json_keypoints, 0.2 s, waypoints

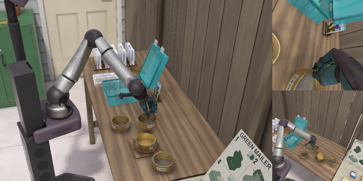R 477 -230 77, 13 -32 -94, 69 71 -15, 0, tips 16 40 124, 22 52 126, 4 51 124, -12 46 121, -28 49 109. Base. Camera -308 -1398 1117, 44 72 -53, 86 -51 0
{"arm": {"points": [461.3, -190.7, 189.9, 470.2, -236.7, 78.9, 483.9, -222.4, 75.9], "thumb": [15.9, 39.7, 123.8], "index": [22.2, 51.9, 125.7], "middle": [3.9, 51.1, 124.4], "ring": [-12.0, 45.7, 121.1], "little": [-27.6, 49.1, 109.0]}, "base": [0.0, 0.0, 0.000]}

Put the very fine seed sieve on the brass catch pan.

{"arm": {"points": [440.3, -218.2, 222.1, 449.0, -263.2, 110.8, 462.7, -248.9, 107.8], "thumb": [17.9, 60.5, 114.6], "index": [19.9, 38.2, 119.7], "middle": [4.8, 46.2, 121.8], "ring": [-11.8, 44.0, 119.8], "little": [-27.1, 48.8, 108.9]}}
